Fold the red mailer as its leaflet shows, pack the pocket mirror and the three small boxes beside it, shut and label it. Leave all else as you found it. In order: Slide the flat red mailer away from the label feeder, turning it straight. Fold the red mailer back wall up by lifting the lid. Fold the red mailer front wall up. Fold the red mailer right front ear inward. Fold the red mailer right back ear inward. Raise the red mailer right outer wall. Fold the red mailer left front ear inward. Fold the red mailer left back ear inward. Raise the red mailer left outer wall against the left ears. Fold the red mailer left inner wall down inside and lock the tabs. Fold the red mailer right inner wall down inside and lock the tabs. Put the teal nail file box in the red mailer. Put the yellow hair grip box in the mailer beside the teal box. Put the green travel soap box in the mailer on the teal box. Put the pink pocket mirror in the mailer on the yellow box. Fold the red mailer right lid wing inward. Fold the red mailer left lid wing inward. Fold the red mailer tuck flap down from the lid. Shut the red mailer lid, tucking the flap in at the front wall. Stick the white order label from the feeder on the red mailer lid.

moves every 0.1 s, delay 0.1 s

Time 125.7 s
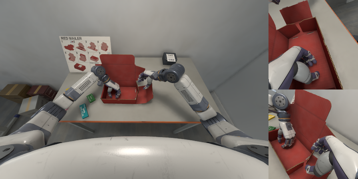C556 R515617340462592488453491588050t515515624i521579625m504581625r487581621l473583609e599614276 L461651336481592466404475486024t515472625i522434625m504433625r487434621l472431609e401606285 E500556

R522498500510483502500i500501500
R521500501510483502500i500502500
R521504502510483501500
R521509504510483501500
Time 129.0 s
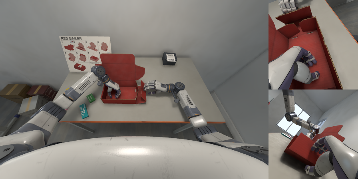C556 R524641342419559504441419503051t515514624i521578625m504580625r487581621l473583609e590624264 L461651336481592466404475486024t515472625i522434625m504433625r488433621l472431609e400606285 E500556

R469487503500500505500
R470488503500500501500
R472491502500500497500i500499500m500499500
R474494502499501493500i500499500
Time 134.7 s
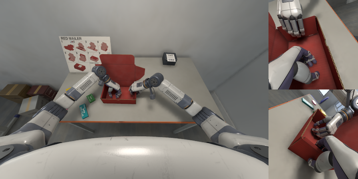C556 R503649340491599515401490505016t515536622i521566626m504567625r487567621l472564609e591614282 L461652336482592464404475486023t515473625i522434625m504436623r488438618l472431609e401606285 E500556

R504498502500500507500t502521491i499481494m500489496r501496499l501497499 Lm500496503
R503498502500500507500t503522491m500489496r500495499l501496499 Lr499493505
R503498502501501508500 Lm500495504r499492504
R504498502501501508500t503524489i500481493m501488495 Lm500494504r499491505
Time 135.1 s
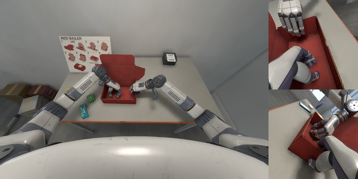C556 R504649340482597514402482505013t515537622i520565625m504565625r488566621l473565609e593615279 L462652336482592465404475486022t515472625i522434625m504436624r488439619l472431609e402606286 E500556

R504498502501501507500t503526488i500480493r500495498 Lr498489505
Lm499493504r498488505
Rt504527488i499480492m500488495r501494498l500495499 Lr498487505
Lm499493503r498486505
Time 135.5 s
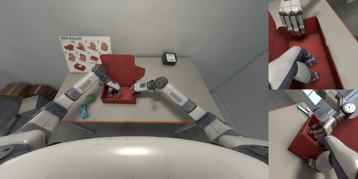C556 R504649340475596515404474504012t515538622i521563626m505564625r487565621l473566609e594616276 L462651336482592465404475486023t515472625i522434625m504436625r488438620l472431609e402606286 E500556

Rt504528487i499479492m500487495 Lm499492503r498485505
Lr498484505
Lm499492503r497484505
Lr497483505
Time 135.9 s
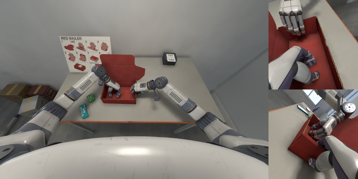C556 R504649341475596515404474504010t515538622i522563626m504564626r488565621l472566610e594616277 L461651336482592465404475485023t515472625i522434625m504435625r488437620l472431609e401606286 E500556

Lm499492503r497482505
Lr497481505
R501498502500501502500 Lm500492503r497481505
R501497502500502503500 Lm500492503r497480505
R501497502501502504500 Lm500492503r497479505
R501497502501501505500
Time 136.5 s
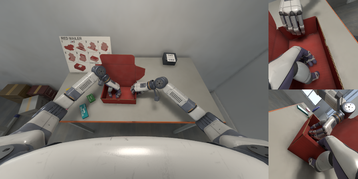C556 R504649341474595515404473505010t515538622i522562626m504564626r488565621l473566609e594617276 L461651336482592465404475485023t515472625i522434625m504434625r488436621l472431609e401606286 E500556

R501497503501501505500 Lm499491503r497478505
R501497503501502505500 Lr496477504
R501497503501502504500
Lr496477504
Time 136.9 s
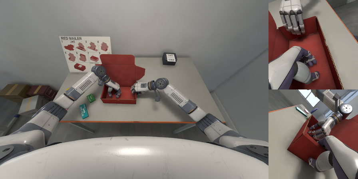C556 R504649341470594515405469505010t515538622i522562626m504563626r488565621l472567610e595617275 L461651336482592465404475485024t515472625i522434625m504433625r488436621l472431609e401606286 E500556

R500497503500501503500t504527487m501488494l501493499 Lr496476504
Lm500493503
hold
Lr496476504
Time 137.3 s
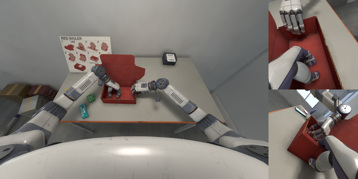C556 R504649341468594515406467505010t515538622i522562626m505563626r488565621l473567610e595617275 L461651336482592465404475485024t515472625i522434625m504433625r488435621l472431609e401606286 E500556

hold
Lr496475504
hold
Lm500494503
R501498502501501503500
R501498502501501505500 Lr496474504
R502498502501501506500
R502497502501501507500
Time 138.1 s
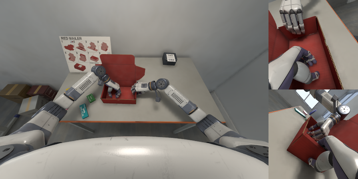C556 R504648341467593515406466504010t516537622i522561625m505563625r488565621l473566610e595618274 L461651336482592465404475485024t515472625i522434625m504433625r488435621l472431609e401606286 E500556

R502497502501501508500t505528487i498482492l501493498
R503498502501501508500 Lm500495503
R502498502501501506500 Lr495473504
Rl501494499
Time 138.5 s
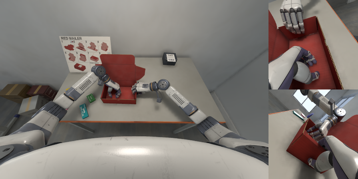C556 R504648341459590516409458503011t516536623i521561625m505562625r488565621l473567610e595619272 L461651336482592465404475485024t515472625i522434625m504433625r488435621l472431609e401606286 E500556

hold
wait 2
R502498502501501505500 Lm499496502
R502498502501501507500
R503498503501501508500 Lr495473503
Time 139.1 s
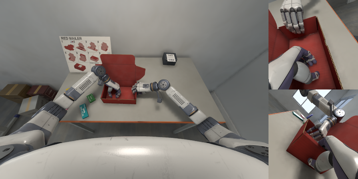C556 R504648341457589516410456503011t516536623i521561625m505562625r488564621l473568609e595619271 L461651336482592465404475485024t515472625i522434625m504433626r488434621l472431609e401606286 E500556

R503498503501501509500
R504499502501501509500i500484493m499490494l500494499
R503499501501501509500
Lm500497501r496475504
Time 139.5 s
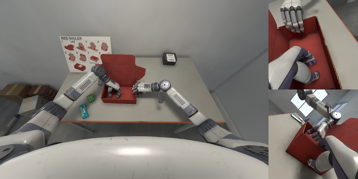C556 R504648341451586516413450501012t516534623i521561625m505561625r488564621l473568609e594621269 L461651336482592465404475485024t515472625i522434625m504433626r487433621l472431609e401606286 E500556

R502500502500501506500 Lr497475504
Lm500498501r497476504
hold
R502500501
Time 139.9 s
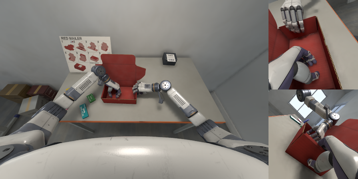C556 R504647341448584516415448501012t516534624i522560624m504561624r488564621l474569609e594621269 L461651336482592466404476485024t515472625i522434625m504432626r487433621l472431609e401606286 E500556

Rt504532485i499485494m501491495l500494499 Lm500499501r497477504
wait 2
R501500501500502501500 Lr497477504
R501501501500502497500 Lm500499501r497478504
R500501501500502494500
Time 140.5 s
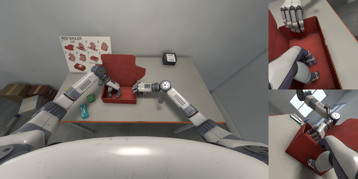C556 R504647341451585516413450502012t517534623i522560624m504561624r488564621l474568609e594621269 L461651336482592466404476485024t515472625i522434625m504433626r488433621l472431609e401606286 E500556

R499501502499502493500 Lm499500500
R499502502498503491500 L498515496r497478504
R499502502498503490500
R498503501499502489500t503531486i498485495m500490496l499496500 Lr497479505
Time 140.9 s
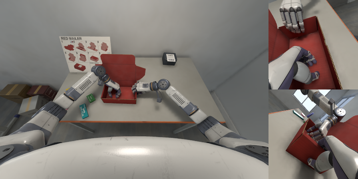C556 R504648341463591517408461504009t517536623i522559624m504561623r488563620l474566609e595618272 L461651337482592466404475485024t515472625i522434625m504433625r488433621l472431609e401606286 E500556

R498503502499502489500
R497504502498502489500
R497504502498502491500t504530486i499486495m501491497l499496499
R498504502498501494500 Lm501499500r497479505
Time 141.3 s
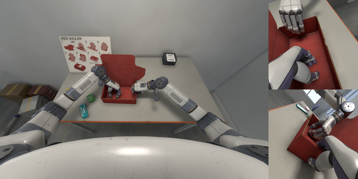C556 R504648341475595517404474506006t516537623i520557624m504559623r488561620l473564609e595616277 L461651337482592466404475485024t515472625i522434625m503434625r487434621l472431609e401606286 E500556

Rt504531485l500497500
hold
Lm500501500
Rr499499500l500496499 Lr497479505
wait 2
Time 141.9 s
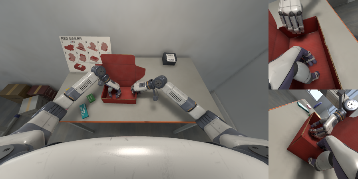C556 R504648341480597516402479507005t516538623i520556624m505558623r488561620l473562609e594615278 L461651337482592466404475485024t515472625i522434625m504434625r487434621l472431609e401606286 E500556

R498505502499500497500
R497506502499500493500
R497507502499501490500t503531484r500498500
R497508502498501489500
R497509502498500488500
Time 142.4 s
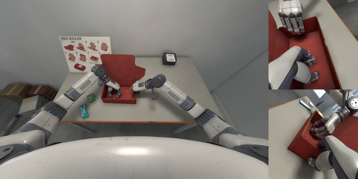C556 R504648341488598516401487507004t516538623i520556624m505557623r487560620l473561608e593615281 L461651337482592466404475485024t515472625i522434625m504434625r487434621l472431609e401606286 E500556

R496510502498500488500 Lr498480505
R496511502498500489500
R497511502498500491500t503531484i500486494m500492497r501498500l500500501
R498511502498500494500
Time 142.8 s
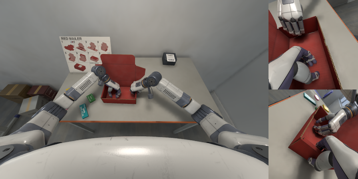C556 R504649341501599515400500507003t516538623i520556624m505557623r487559620l473559608e589613286 L461651337482592466404475485024t515472625i522434625m504434625r487434621l472431609e401606286 E500556

hold
Rm500494498r500498499l500499500
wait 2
R499508502498500500500t501517493i501493498m500497499r500499500
R499506503497500502500t500501500i500499500m500499500r500500501l500501500
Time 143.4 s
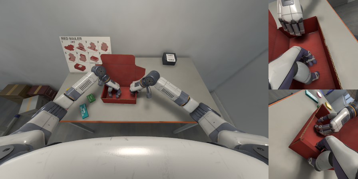C556 R504649342507599514400506507003t516538623i519555624m505556622r488557620l473559609e588612288 L461651337482592466404475485024t515472625i522434625m504434625r487434621l472431609e401606286 E500556

R500503504497500503500t500498500i500502500m500502500r500503500l500503500
R500499504497500503500t500497500i499505500m500504500r500505500l500505500
R501497504497500503500t499489500i500512501m500510501r500510500l499512500
R501496503497500503500t499482499i500520500m500519501r500514501l500512501
